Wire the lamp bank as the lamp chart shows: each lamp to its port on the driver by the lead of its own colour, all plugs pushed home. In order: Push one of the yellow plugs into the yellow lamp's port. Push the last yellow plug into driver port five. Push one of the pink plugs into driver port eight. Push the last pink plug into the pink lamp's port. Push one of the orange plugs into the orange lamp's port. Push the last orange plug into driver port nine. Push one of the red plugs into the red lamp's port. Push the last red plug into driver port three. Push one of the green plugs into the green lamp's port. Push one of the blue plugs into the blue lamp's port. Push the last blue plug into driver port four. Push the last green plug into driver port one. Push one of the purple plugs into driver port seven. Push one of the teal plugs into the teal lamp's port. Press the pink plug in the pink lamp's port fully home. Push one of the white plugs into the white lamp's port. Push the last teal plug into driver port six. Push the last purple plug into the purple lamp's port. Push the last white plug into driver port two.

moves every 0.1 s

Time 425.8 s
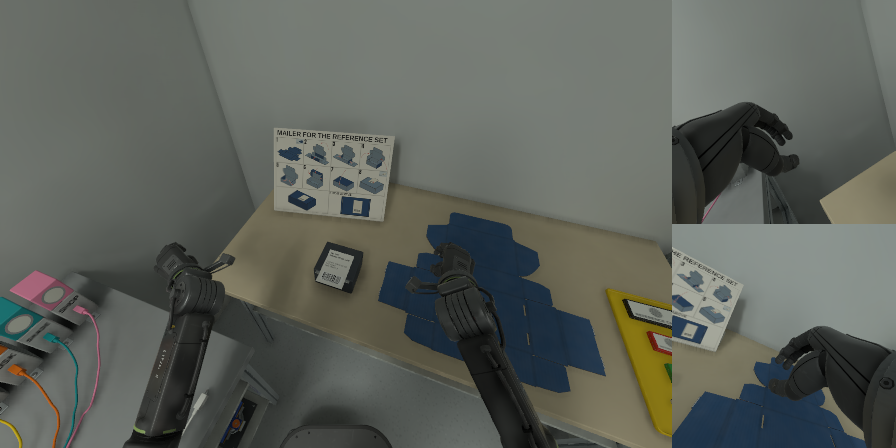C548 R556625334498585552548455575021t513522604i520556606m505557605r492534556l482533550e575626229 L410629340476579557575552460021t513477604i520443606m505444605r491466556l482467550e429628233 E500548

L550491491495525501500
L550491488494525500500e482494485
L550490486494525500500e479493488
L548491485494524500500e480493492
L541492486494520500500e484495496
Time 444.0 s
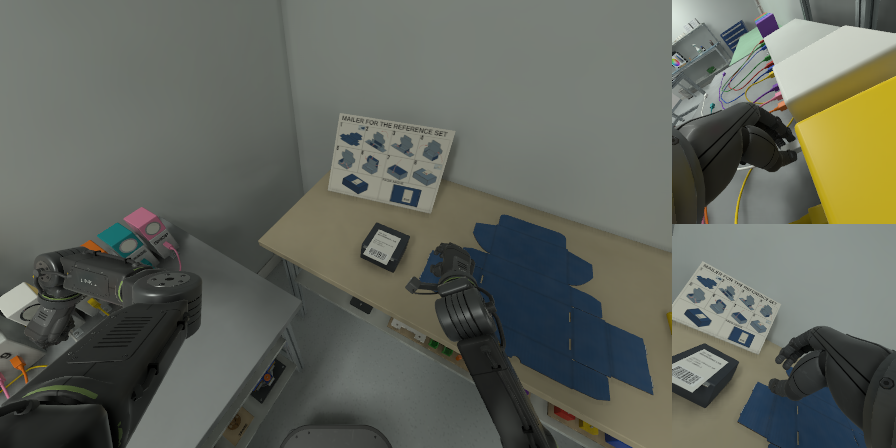C548 R556625334498585552548455575021t513522604i520556606m505557605r492534556l482533550e575625228 L341652305478597510540500592007t513471604i521452606m504450605r492464547l482465543e431599295 E500548

L501498500t505482493i496511495
L498498501m500507497
L496499501
L496499502
L496499502
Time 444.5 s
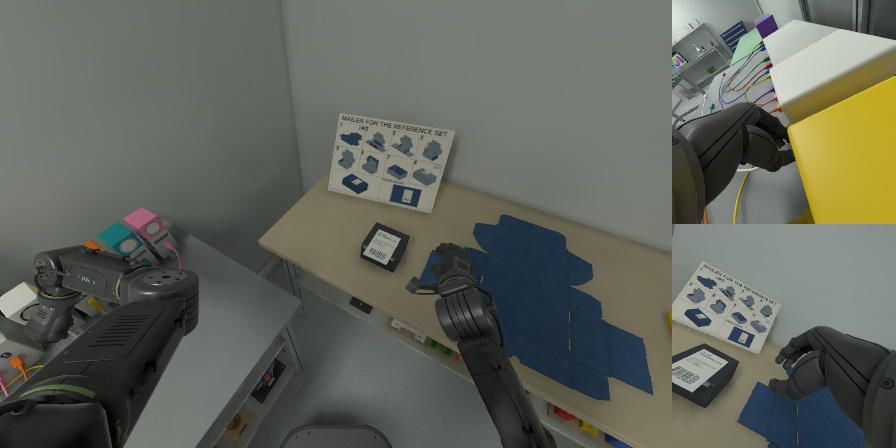C548 R556625334498585552548455575021t513522604i520556606m505557605r492534556l482533550e575625228 L341652306478597510540500592008t514471604i519451606m505451604r492464547l482465543e430598295 E500548

L496499502
L496499502t502482493m500506497
Lt504480492i499512495m500507496
Lt504477491i498514495m500508496
Lt505475489i498515494m500510495
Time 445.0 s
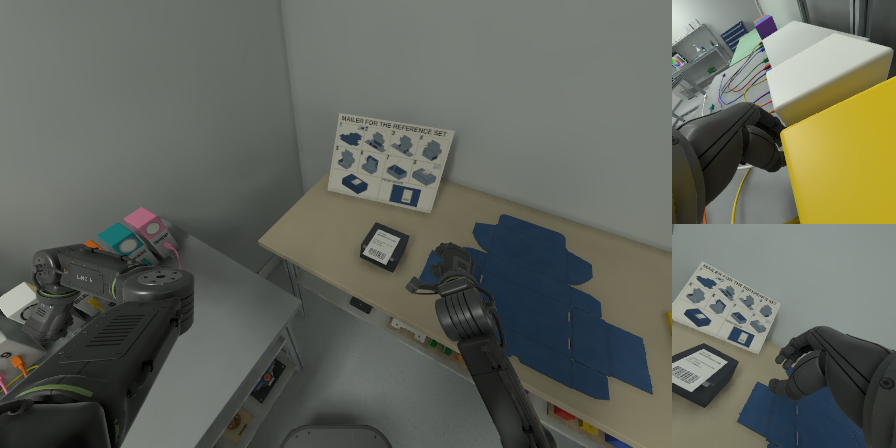C548 R556625334498585552548455575021t513522604i520556606m505557605r492534556l482533550e575626229 L339652306478597509540500592007t512471604i519452606m505451604r492464547l482465543e428598296 E500548

hold
hold
L503500497m499509496
L507500494
L507502493
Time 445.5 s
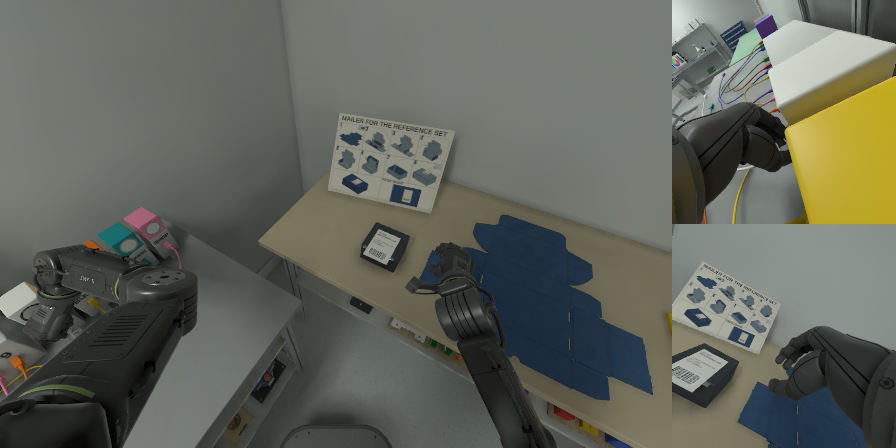C548 R556625334498585552548455576021t513522604i520556606m505557605r492534556l482533550e575626228 L341652305478597510540500592007t513471604i520452606m505450604r492464547l482465543e430598295 E500548

L505504493t504478491i497514494
L502503495t503483493i497512495m500506497
L500502497
L497500500
L496500502i499511496m499506498
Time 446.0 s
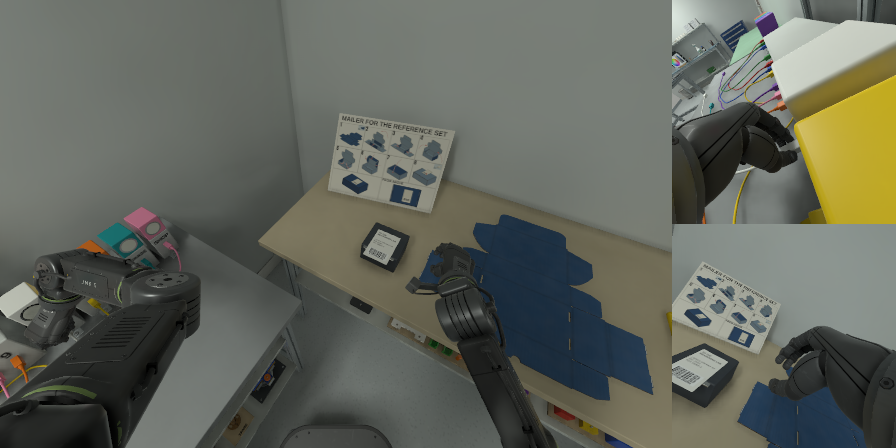C548 R556625334498585552548455575021t513522604i520556606m505557605r492534556l482533550e575626228 L341653304478597510540500592008t513472604i519452606m506451604r492464547l482465543e431599295 E500548

L496499503
L496499502
L496499502
L496499502t504480493i497513495m500508496
Lt505478491i497514494m500509495
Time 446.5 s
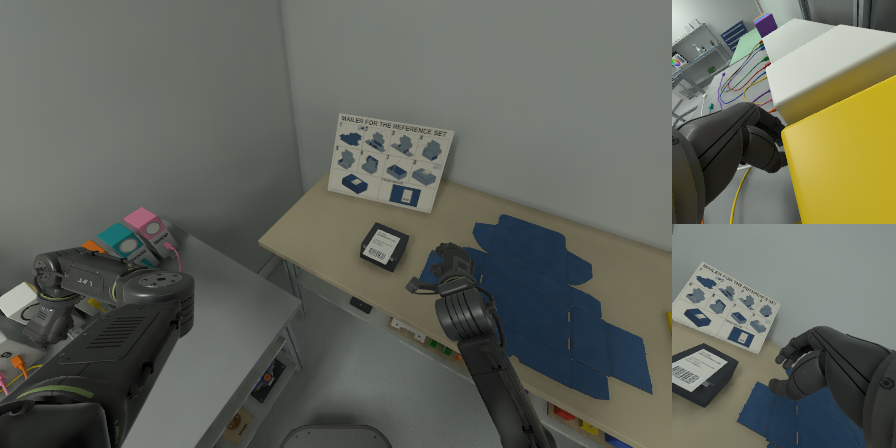C548 R556625334498585552548455575021t513522604i520556606m505557605r492534556l482533550e574626229 L339653306478597509540500592007t511471604i520452606m506450604r492464547l482465543e428599295 E500548

L497500502t506476490i497515493m499510495
hold
hold
hold
L502500498
L506500496
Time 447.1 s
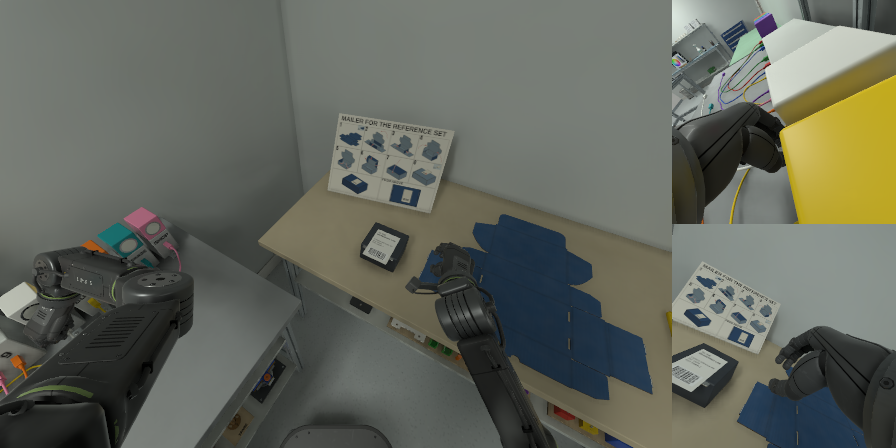C548 R556625334498585552548455575021t513522604i520556606m505557605r492534556l482533550e574626229 L339653306478597509540500592007t511471604i519452605m504451604r492464547l482465543e428599295 E500548

L507498496
L507495497t505478492i498513495m500508497
L504494499t505482494i498511496m501506498
L501496500
L498498501t504482493i498512495m500506497
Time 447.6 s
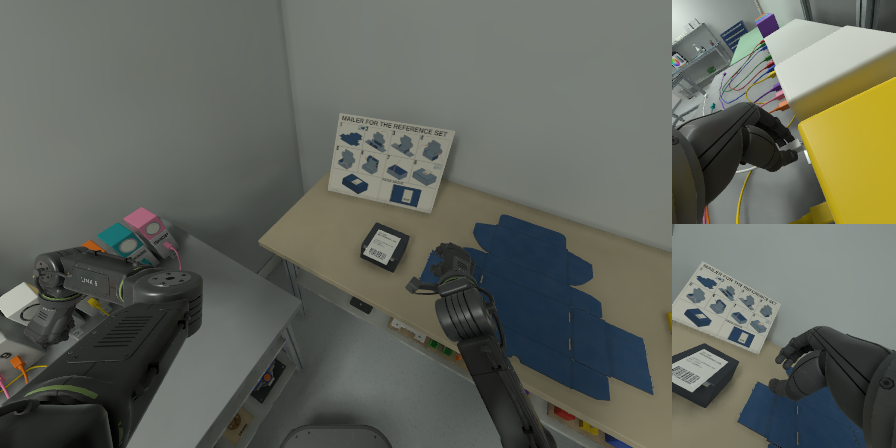C548 R556625334498585552548455575021t513522604i520556606m505557605r492534556l482533550e575626228 L341652305478597510540500592008t513472605i519451606m506451605r492464547l482465543e431599295 E500548

L496499502
L496499503
L496499502
L496499502
Lt504481493i497512495m499507497
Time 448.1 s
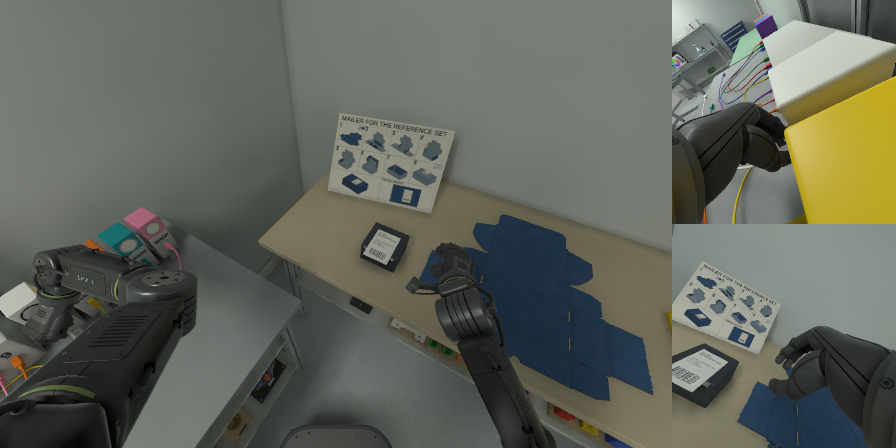C548 R556625334498585552548455575021t513522604i520556606m505557605r492534556l482533550e575626228 L340652306478597510540500592008t513472604i520452606m505451604r492464547l482465543e429598295 E500548

L497500502t504478491i497513494m499508496
Lt505476490i497514494m499509496
Lt505475489i497515493m500510495
hold
Li499515494
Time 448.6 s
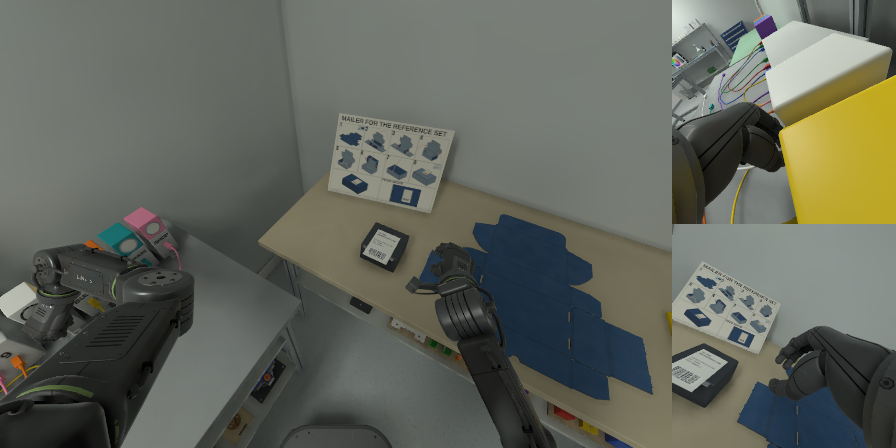C548 R556625334498585552548455575021t513522604i520556606m505557605r492534556l482533550e575626229 L339652307478597510540500592007t511471604i517452605m505451604r492464547l482465543e428598295 E500548

hold
L499500500t508465480i498520490m499514492
L498501503t509460474i494524487m498518490
L497501505500500500500t509459473i493524486
L496502506
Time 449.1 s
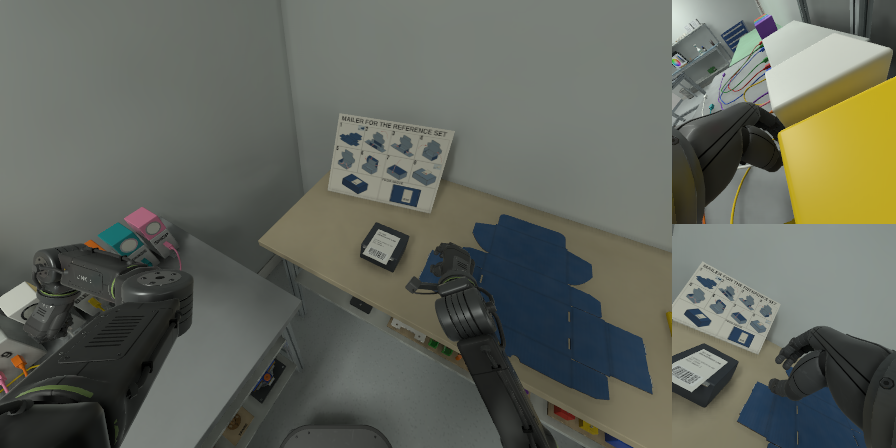C548 R556625334498585552548455575021t513522604i520556606m505557605r492534556l482533550e575626229 L339652307478597509540500592006t512470604i520452605m506450604r492464547l482465543e427598296 E500548

L494502506m497519489
L493502505
L493502505
L492502505t508461474i495523488
L492502506
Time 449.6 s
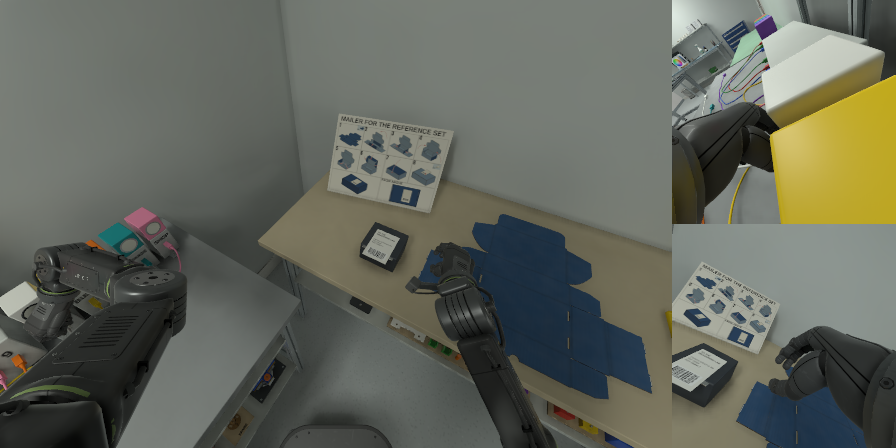C548 R556625334498585552548455575021t513522604i520556606m505557605r492534556l482533550e574626230 L338652308478597509539501592006t510470604i520452605m506450604r492464547l482465543e424598296 E500548

L493503506
L496502506
L498501506
hold
hold
L497501505
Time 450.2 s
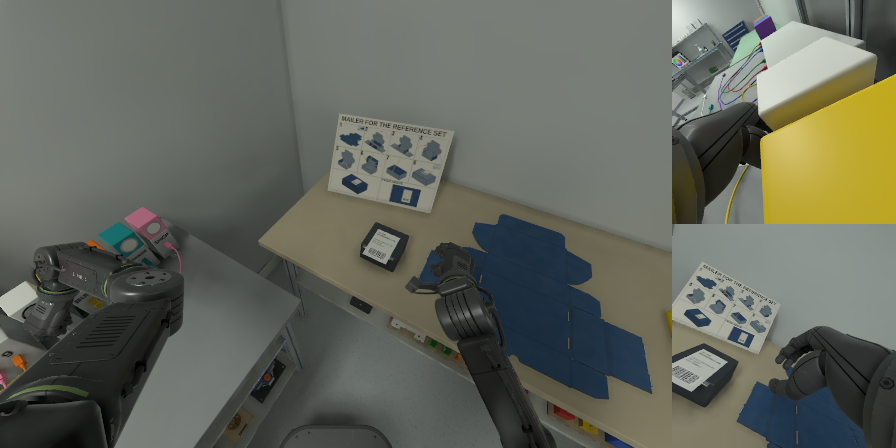C548 R556625334498585552548455575021t513522604i520556606m505557605r492534556l482533550e574626230 L337652308478597509539500592006t509469603i521451606m507449605r492464547l482465543e424597296 E500548

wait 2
L499500502t505478490i497512495m498511495
L501500499500500500500t500499500i500501500m500501500
L501500498t500501500i500499500m500499500
Lt500502500i500499500m501499500
L501499499i500499499m500499499
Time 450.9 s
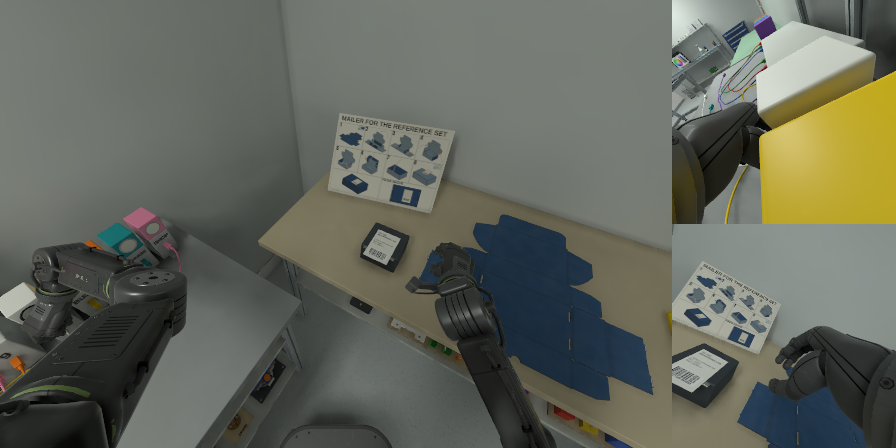C548 R556625334498585552548455576021t513522604i520556606m505557605r492534556l482533550e575626228 L338653307478597509539501592011t509471603i521449606m507447605r492464547l482465543e426598294 E500548

L502497498t500502499i500498499m500498499
L506490496t501507500i499494499m500494500r500500502l500501503e511494508
L512482492500501500500t502506501m499495501r500501503e521489514
L522477487501503501500t503504501i499497500m499498500r500502506l501502505e537491515
L531474481501506501500m499502500r500500504l500500503e548499509
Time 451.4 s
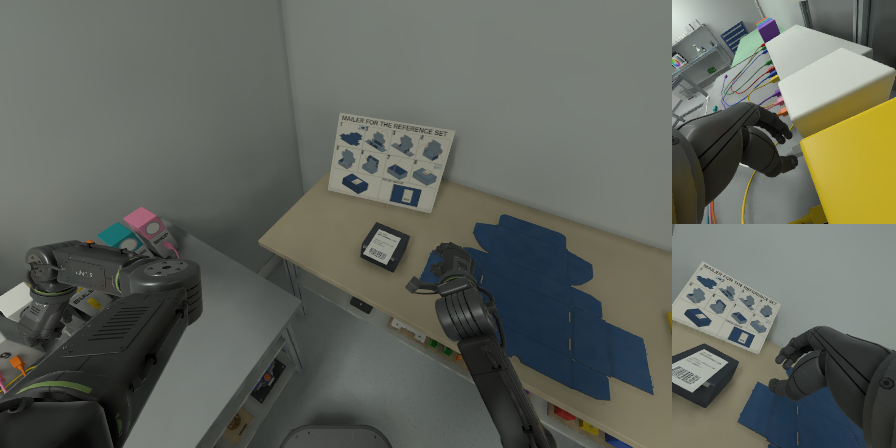C548 R556625334498585552548455575021t513522604i520556606m505557605r492534556l482533550e575626228 L342647305478597510541500591022t511477604i520443605m506442605r492466551l482467547e432595298 E500548

L536476477500508501500r500500502
L535480477500509501500r500500502l500500501
L528485481500507501500l500500501
L520490486500505501500e526507494
L512494491500503501500r500500502l500500501e515509492
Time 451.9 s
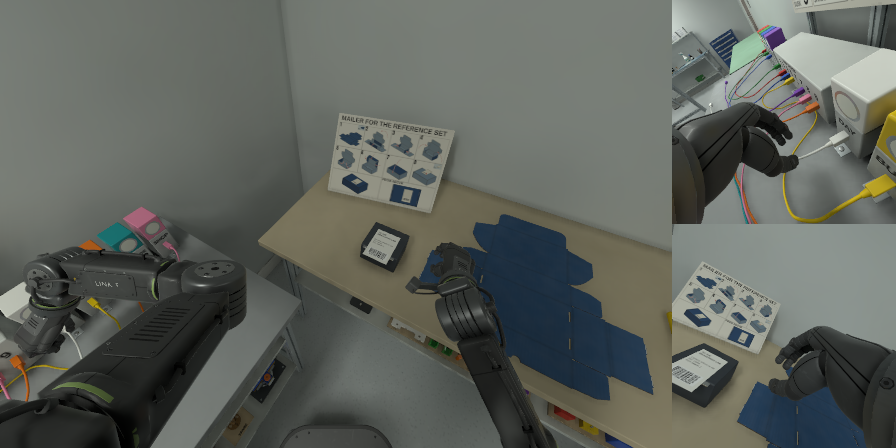C548 R556625334498585552548455575021t513522604i520556606m505557605r492534556l482533550e575626228 L354640297477596513550500587021t512477604i520444605m506444605r492466554l481466549e450597298 E500548

L507497495500502500500l501501501e508510492
Ll501501501
hold
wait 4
L500499498
hold
